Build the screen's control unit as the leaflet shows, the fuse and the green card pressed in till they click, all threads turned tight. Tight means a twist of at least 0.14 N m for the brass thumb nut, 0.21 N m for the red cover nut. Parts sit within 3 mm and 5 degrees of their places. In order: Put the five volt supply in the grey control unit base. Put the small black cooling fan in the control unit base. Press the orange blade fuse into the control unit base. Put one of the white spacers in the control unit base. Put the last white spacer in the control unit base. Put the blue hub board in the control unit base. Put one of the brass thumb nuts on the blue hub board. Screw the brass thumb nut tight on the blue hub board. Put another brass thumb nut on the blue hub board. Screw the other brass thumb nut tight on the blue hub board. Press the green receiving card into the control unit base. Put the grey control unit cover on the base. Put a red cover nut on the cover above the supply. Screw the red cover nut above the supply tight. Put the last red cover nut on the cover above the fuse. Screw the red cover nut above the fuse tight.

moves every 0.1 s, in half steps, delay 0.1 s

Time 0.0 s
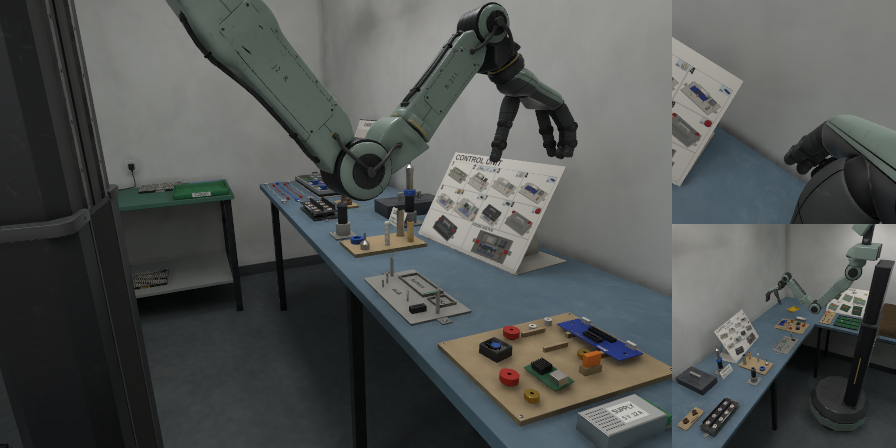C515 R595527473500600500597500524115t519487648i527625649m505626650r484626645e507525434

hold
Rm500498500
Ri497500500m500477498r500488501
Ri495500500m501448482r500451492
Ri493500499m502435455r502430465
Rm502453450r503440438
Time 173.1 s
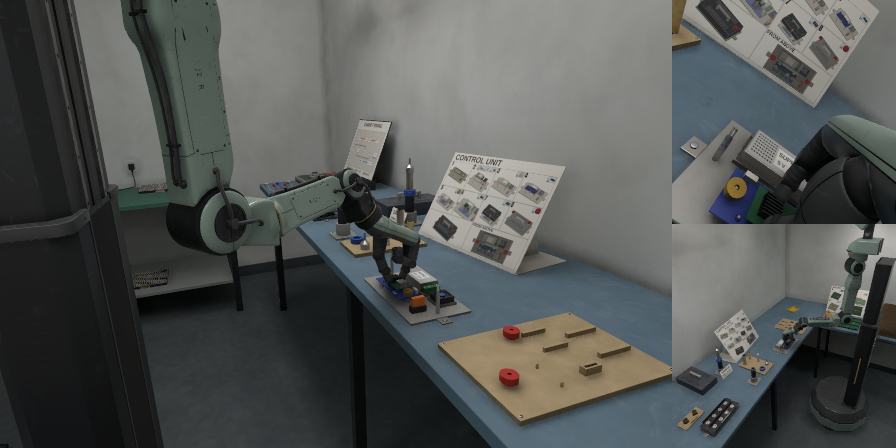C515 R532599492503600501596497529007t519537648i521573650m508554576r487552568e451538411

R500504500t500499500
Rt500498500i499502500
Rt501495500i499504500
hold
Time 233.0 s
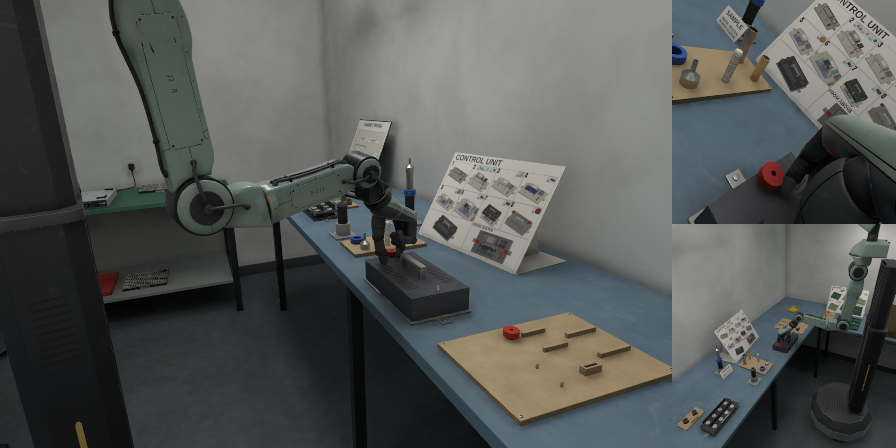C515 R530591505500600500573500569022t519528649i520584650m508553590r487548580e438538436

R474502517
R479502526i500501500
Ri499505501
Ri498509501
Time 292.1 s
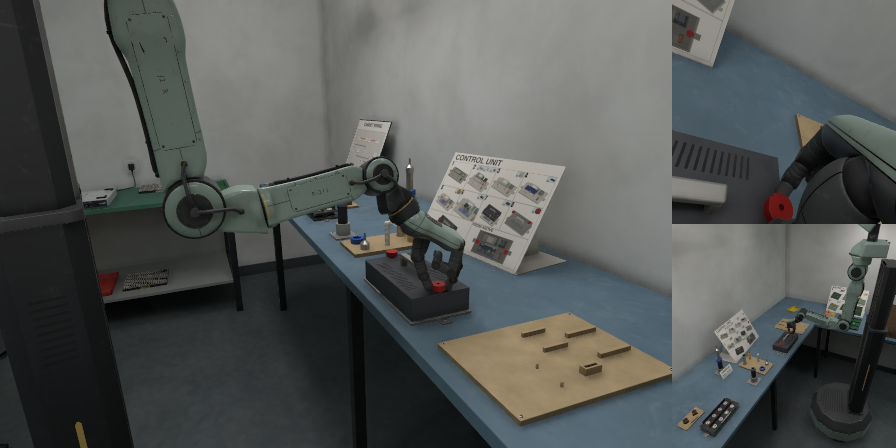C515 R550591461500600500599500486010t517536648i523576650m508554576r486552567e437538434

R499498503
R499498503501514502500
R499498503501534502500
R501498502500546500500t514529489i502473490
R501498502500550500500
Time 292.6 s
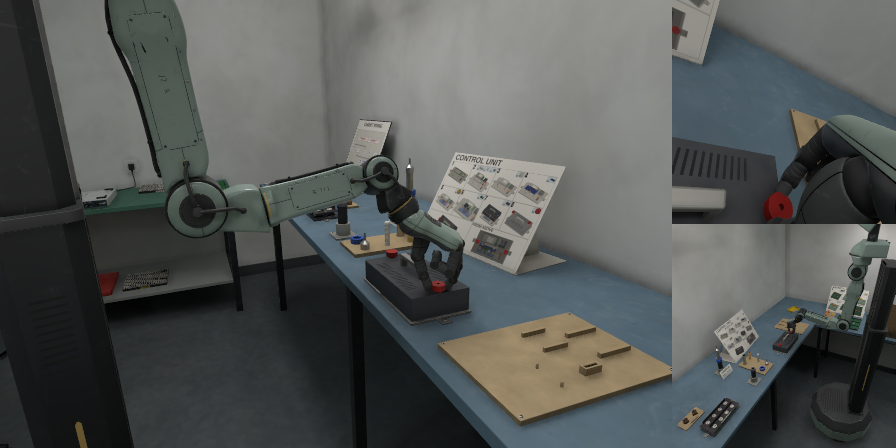C515 R549591461499600500597501475010t517537648i523576650m508554576r486552567e438538435

R498498501500540500500
R499498498498520501500t515529489i504475491
hold
R498498501500504500500
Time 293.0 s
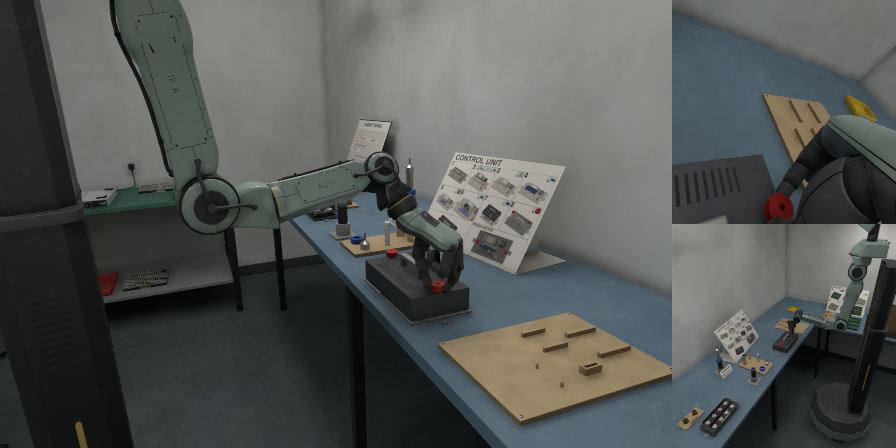C515 R550591462500600500588500452010t517536648i521577650m508554576r486552567e442537437

hold
R500498500
Rt508515496i502487496
Rt500501500i500500501
Rt500499500i500501500
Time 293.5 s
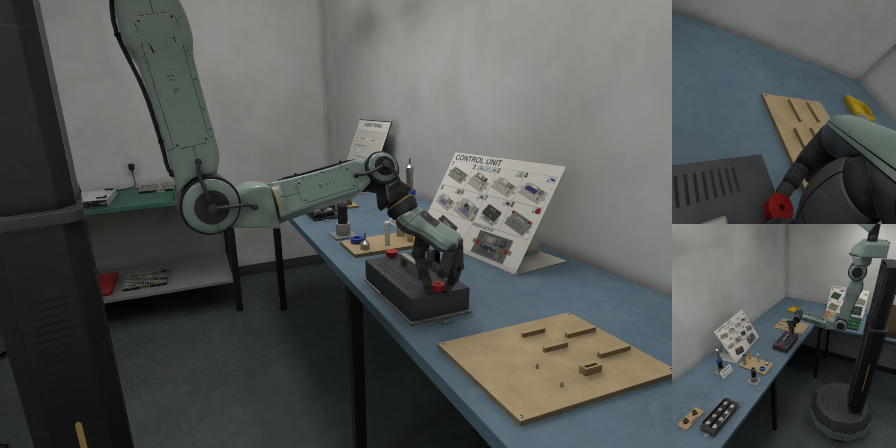C515 R550591462500600500587500451011t517535648i521578650m508554576r486552567e442537437

hold
Rt501500499i499500499
Rt501499500i499500500
Rt501495500i499504500m500500501r500500501
Rt502493500i499506499m500501504r500498505
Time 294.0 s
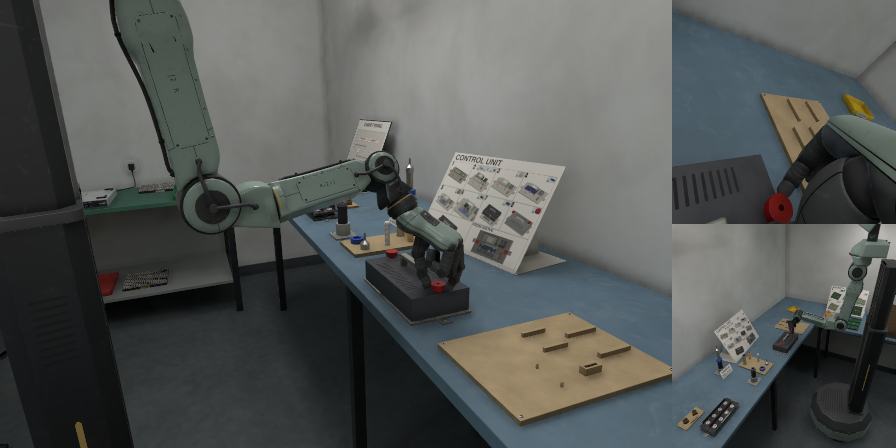C515 R550591462500600500587500450015t517533648i520580650m508554576r486552567e442537438

Rt502495500i499506499m500499507r500499506
Rt502498500i500502500m500500507r500499506
Ri500499501m500500507r501499506
Rm500500503r501498505
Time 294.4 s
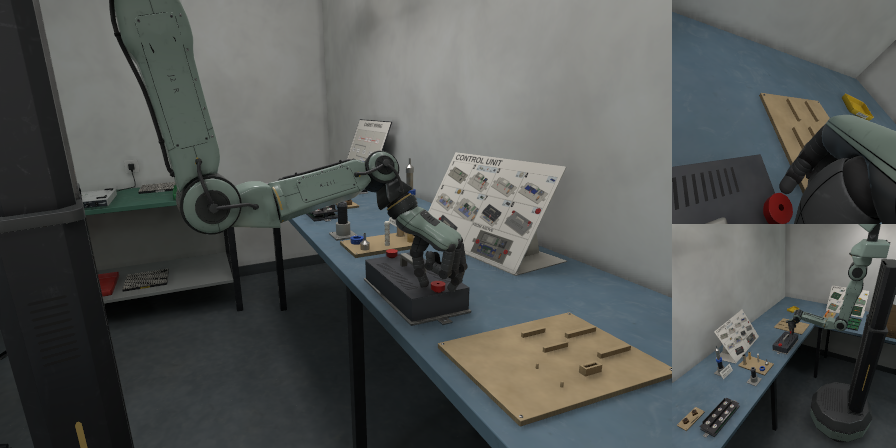C515 R550591462500600500587500450023t519528648i520586650m508553582r486551573e443537438

R500500500500488500500m499500503r501498504
R500500500500466500500m499500502r500499503
R499500498500450500500t500501501
R497500499500446500500m500500502
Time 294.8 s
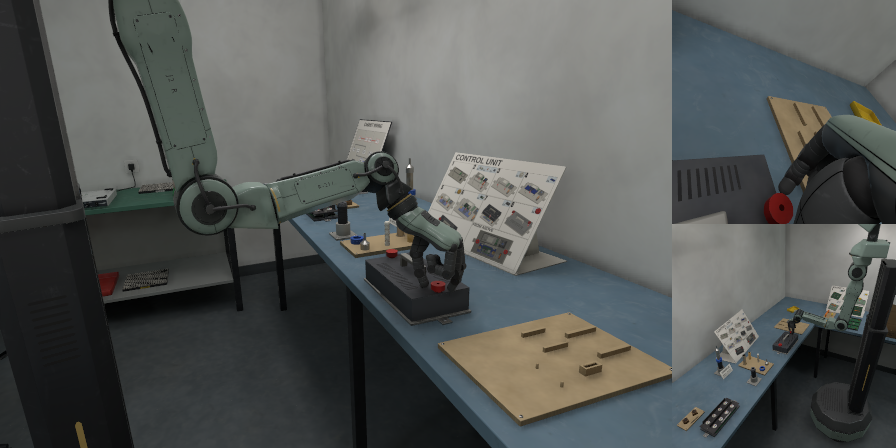C515 R550591462500600500592500461022t519528648i520584650m508553587r487548579e441538436

R498500501502446499500
R501500502502446499500
R500500500500448500500m500499502
R500500500502448499500
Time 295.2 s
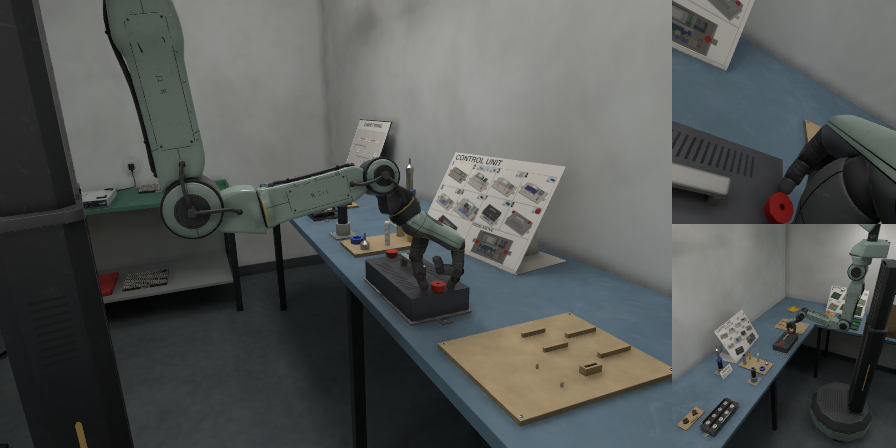C515 R549591462499600500600501506021t519529649i520584650m508553588r487548580e437538434

R502500499502448499500
R501500497500448500500
R499500498500446500500
R500500500503442501500
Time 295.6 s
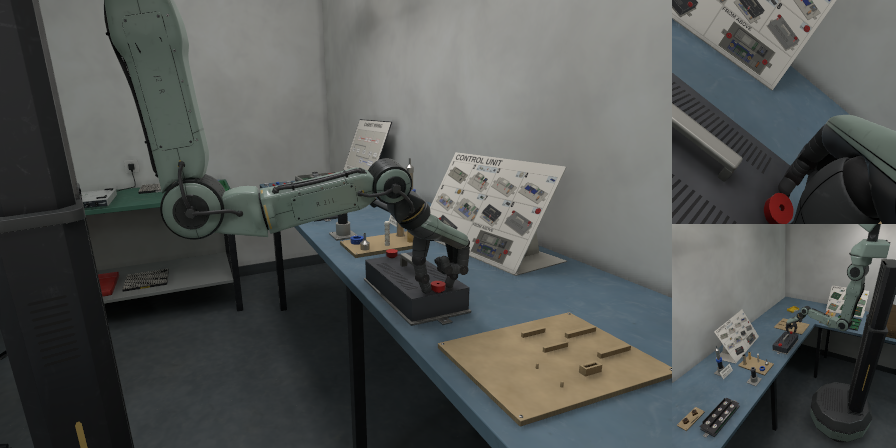C515 R549591462500600500592500540021t519529649i520584650m508552590r487548580e439538434

R500500500503450501500
R500500500500472500500
R500500500
hold
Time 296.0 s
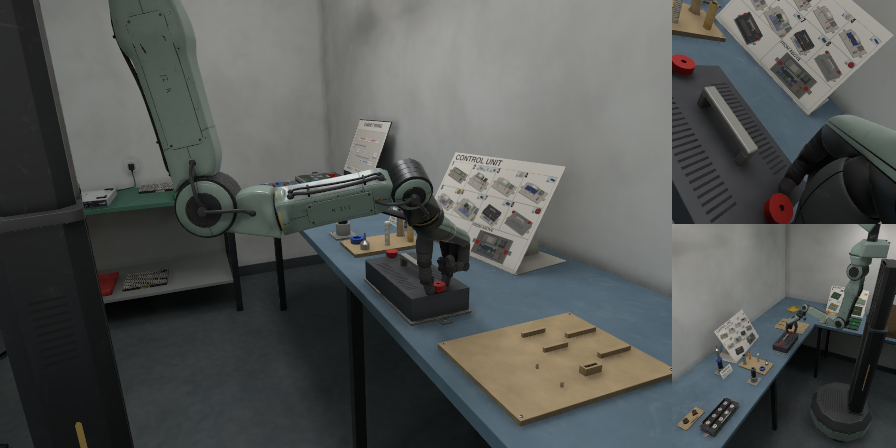C515 R550591462500600500573500568020t519529649i520584650m508552590r487548580e445537433

hold
hold
hold
hold
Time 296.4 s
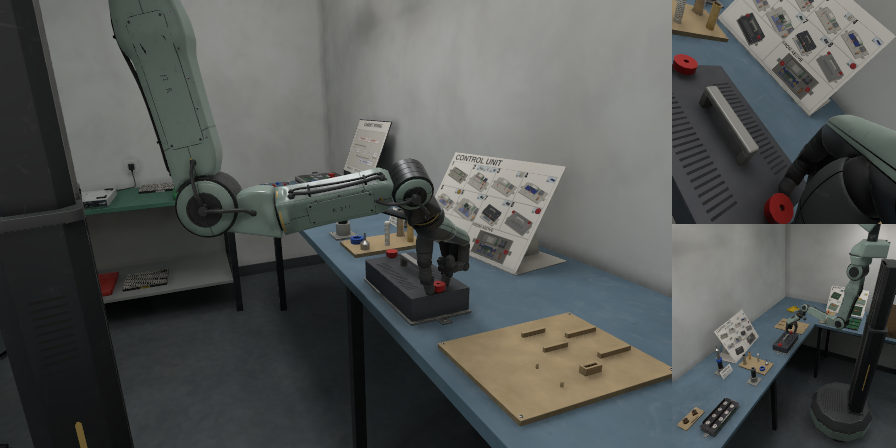C515 R549591462500600500573500568020t519529649i520584650m508552590r487548580e445537433

R500502500
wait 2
R502500499t500504500i500496500
Rt500506500i501493500
Rt500506500i501493500
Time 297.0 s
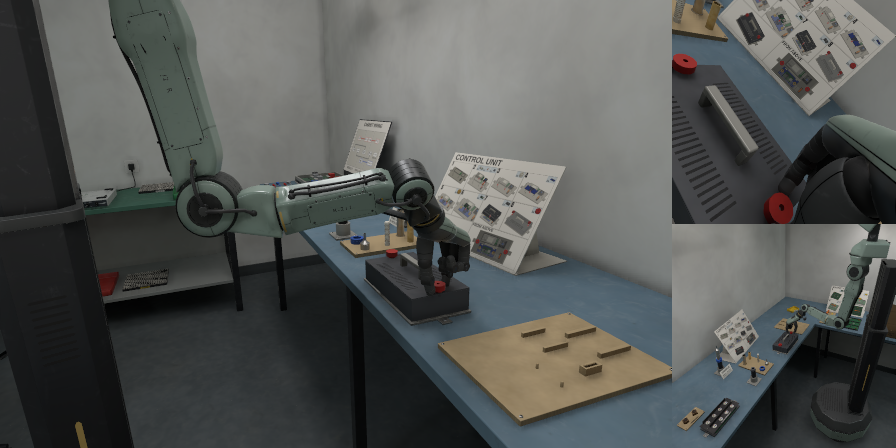C515 R550591461500600500573500568018t519530649i520583651m508552590r487548580e445537433

Rt500506500i501493500
Rt500501499i501493499
Rt501511497i502488497m500500498r500500498
Rt502522493i503478492m500499496r500500496
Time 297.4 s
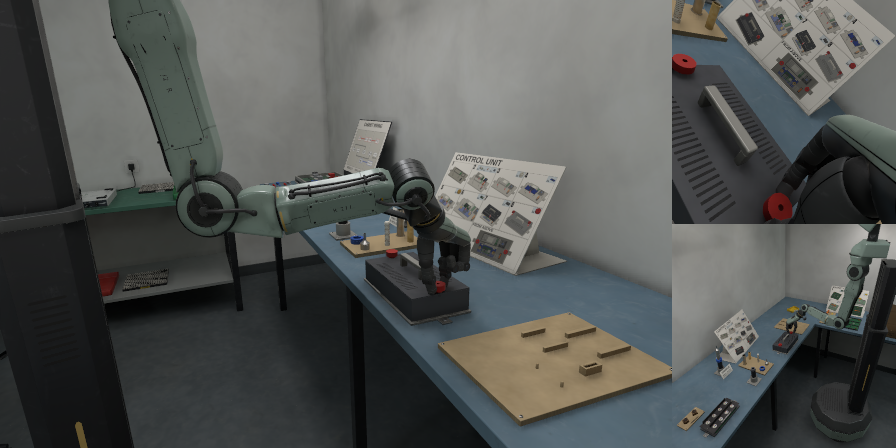C515 R550591461500600500573500568013t520533649i521578651m508552590r487548580e445537433

R499500498500502500500t503532489i505470488
R497500499500518500500m500500496r500500496
R498498501500536500500i505470488m500500496r500500497
R498498501500544500500m500500496r500500497
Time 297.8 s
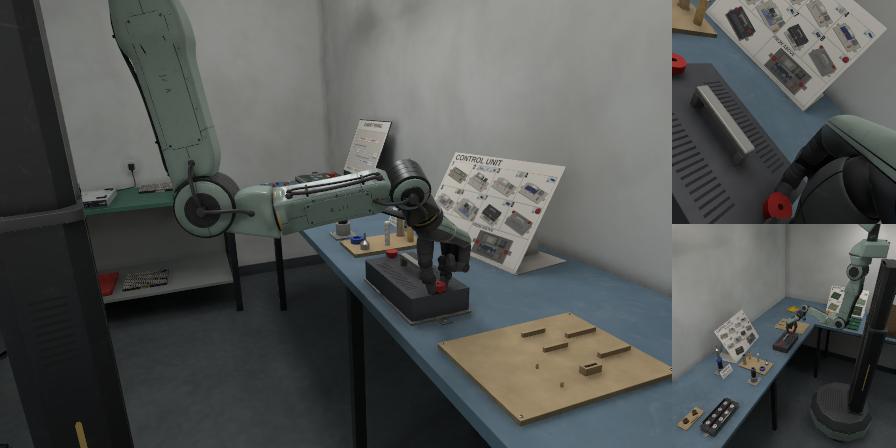C515 R550591461500600500579500561009t519536649i522576650m508552585r487548575e444537433

R500498500498546501500m500500496r500501497
R501498497498546501500t508530489m500500496r500501497
R501498496500544500500
R501498496499528498500t513530489m500500497r500501497
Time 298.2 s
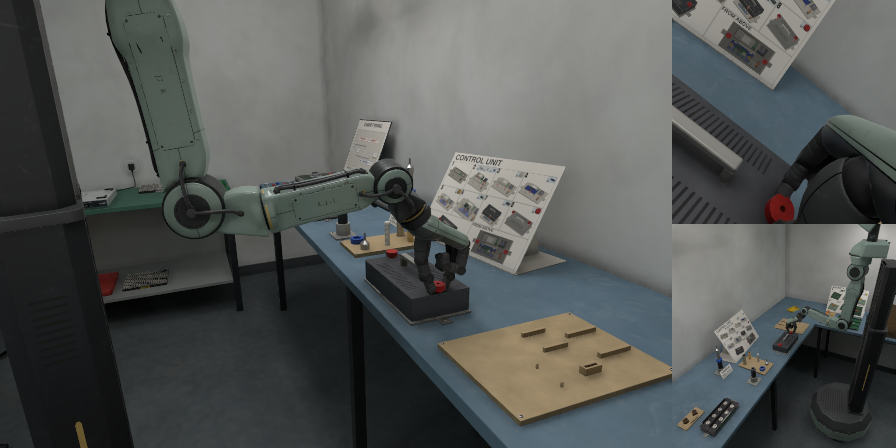C515 R550591462499600501596501527008t512536648i522575650m508552580r487549571e438538434

hold
Rt515530490i504472489m500501498r500501498
Rm500501498r500501498
R499498498t511523493i501479492m500501499r500501499
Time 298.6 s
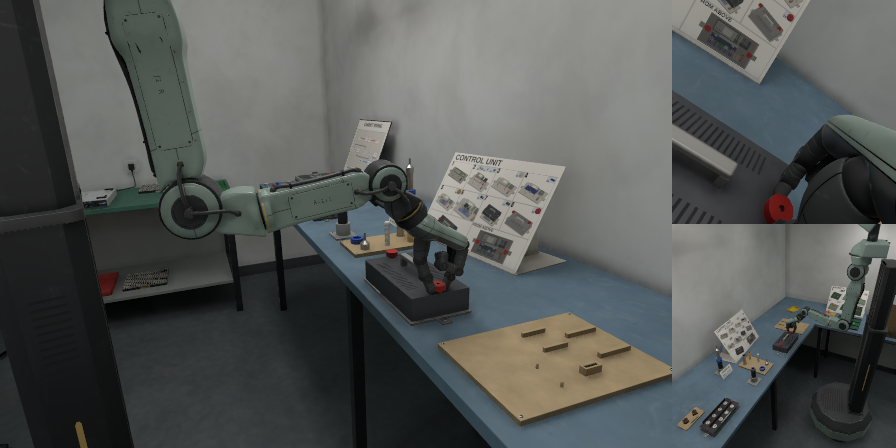C515 R550591461500600500597500523008t513536648i526574650m508552577r487550569e437538434

Rt502508498i497492497m500500501
Rt497500500i497500500m500499501r500499501
Rt499499500i499501500m500499501
Ri499501500
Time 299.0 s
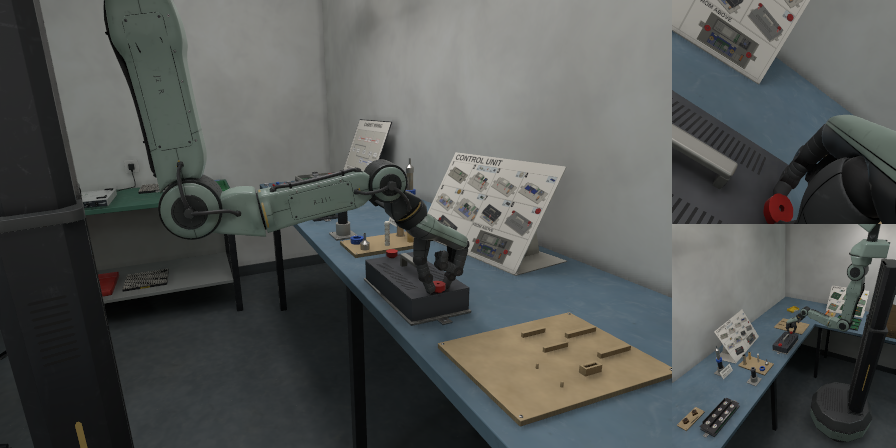C515 R550591462500600500597500523011t511534648i524577651m508552578r487550568e437538434

Rt501499499
Rt500497499i499502499
Rt503493500i498506499m500500504r500499503
Rt505493501i497509499m500500507r500499507
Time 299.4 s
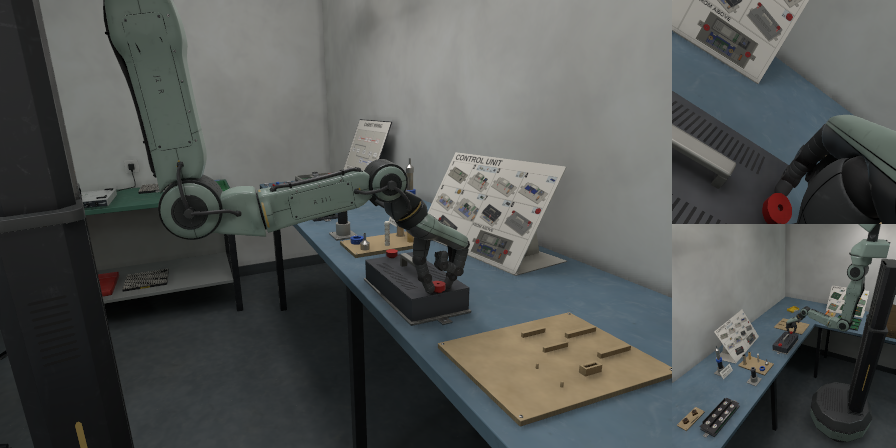C515 R550591461500600500597500523015t512531647i522580650m508552579r487550569e437538434

Rt505496501i497506500m500500507
Rt504499500i498502500m500501507r500499507
Rt503500500m500501505
Rm500500503r500500503
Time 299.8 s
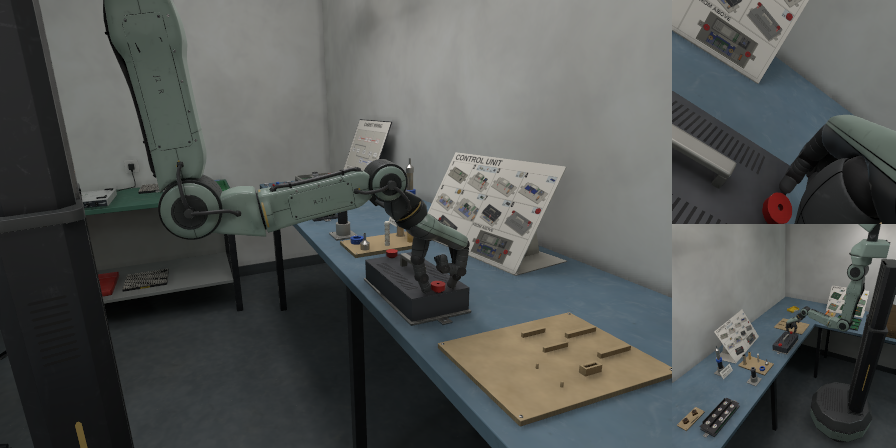C515 R550591461500600500597500523022t518528648i520586650m508552588r487548578e437538434

Ri500499500m500500502r500500502
R500498500500498500500
R500488500500488500500
R500478500500476500500
R500466500500462500500
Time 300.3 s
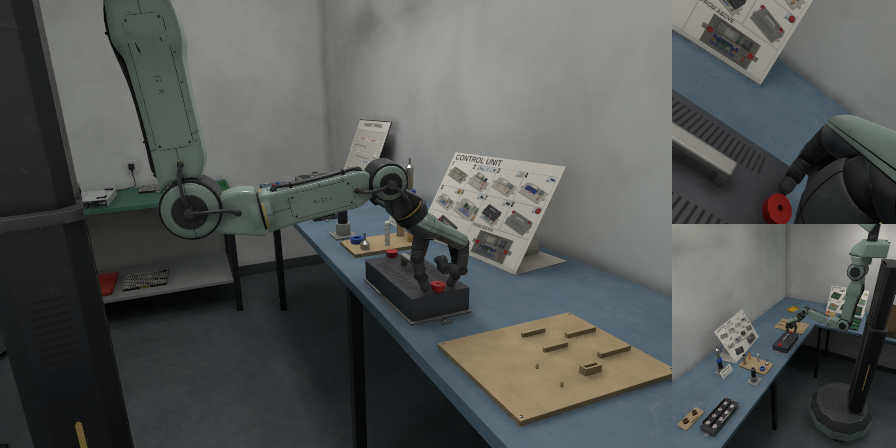C515 R550589461500600500596500529022t519527648i520586650m508552589r487548580e438538434

R500458500501454502500
R502460499501456502500
R502470499500464500500
R502482499500480500500
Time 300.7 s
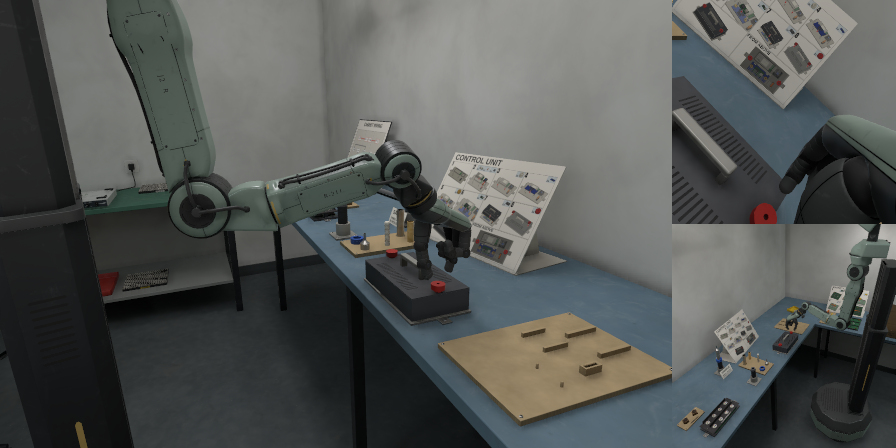C515 R550582461500600500584500555022t519527648i520586650m508552589r487548580e442537433

hold
hold
hold
R500484500t501497500i500502500
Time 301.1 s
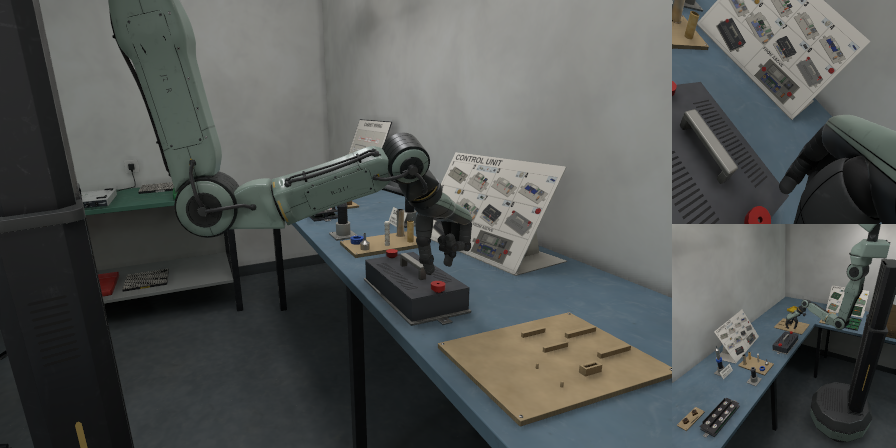C515 R550580461500600500579500562022t519527648i520586650m508552589r487548580e445537433

R500468500502502499500t501493500i500506500
R504458501506504494500t500490500i500509500
R509456501513510483500i500508500
R514452504521518469500
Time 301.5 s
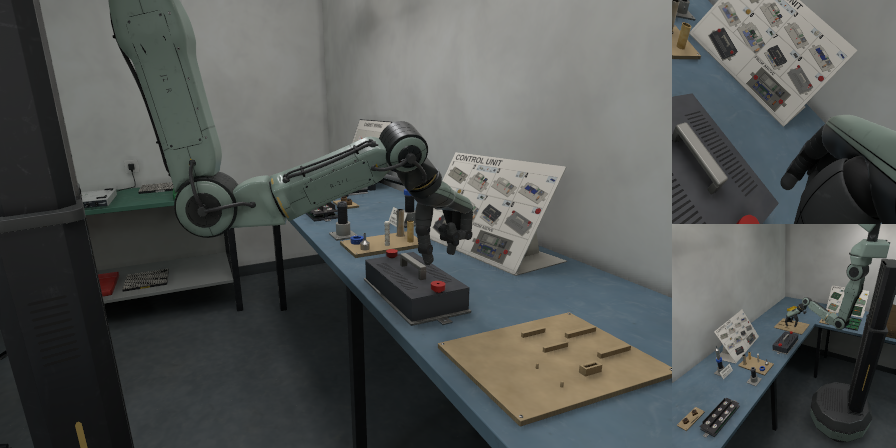C515 R551573462504600503580495560033t520520648i520593650m508552589r487548580e444537433

R518448504528522459500
R518450504527524455500
R518456504523524456500
R519460506521522457500
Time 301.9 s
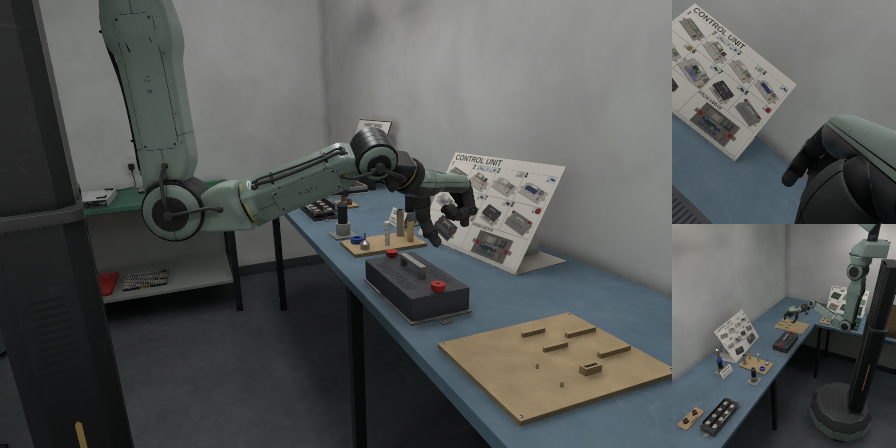C515 R557560463538590519581457540038t519517648i520596650m508552589r487548580e428538432

R519464506519520457500
R516466505517520458500
R513472506513518464500
R508480506509514471500
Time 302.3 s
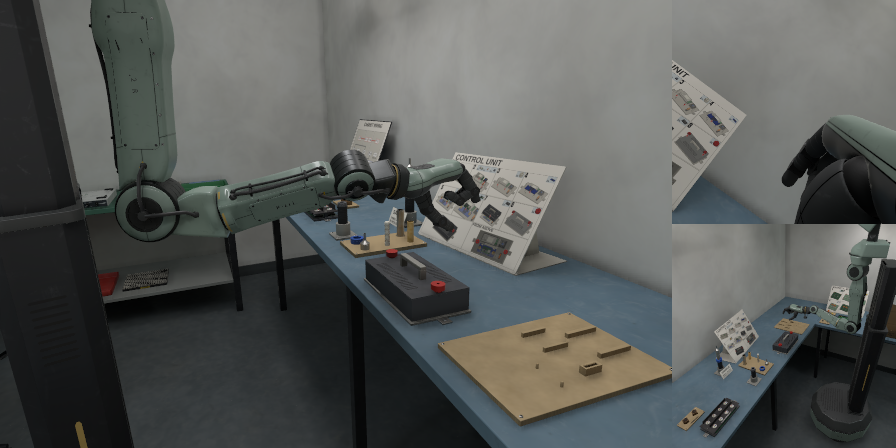C515 R561552465565573521569431522038t519517648i520596650m508552589r487548580e420537431

R505490502505508484500
R503498501
hold
R500500500
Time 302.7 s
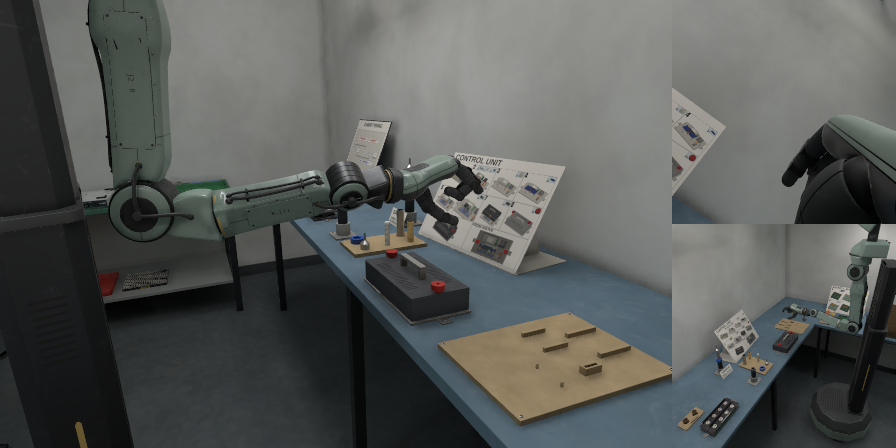C515 R563550465571567521565426518038t519517648i520596650m508552589r487548580e419537431

hold
hold
hold
hold
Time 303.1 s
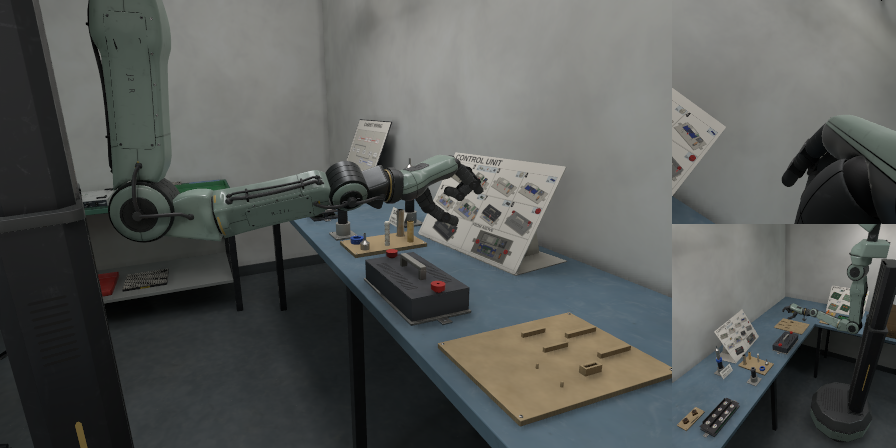C515 R562550465571567521565426518038t519517648i520596650m508552589r487548580e419537431

hold
hold
hold
hold
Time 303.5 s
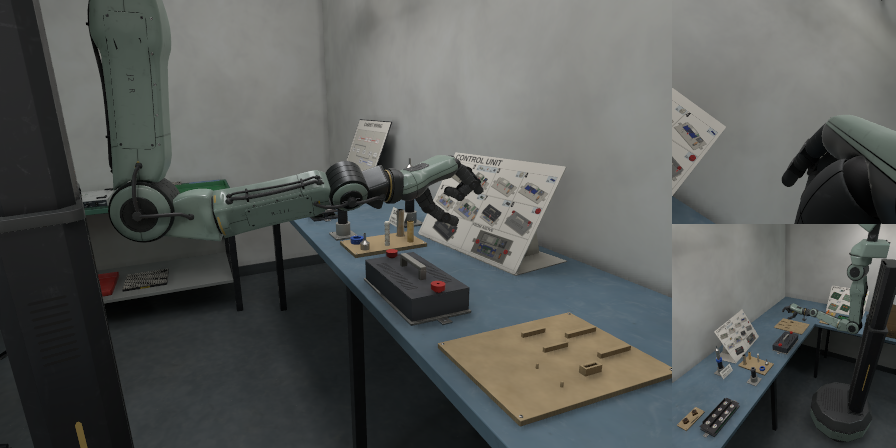C515 R563550465571567521565426518038t519517648i520596650m508552589r487548580e419537431

done
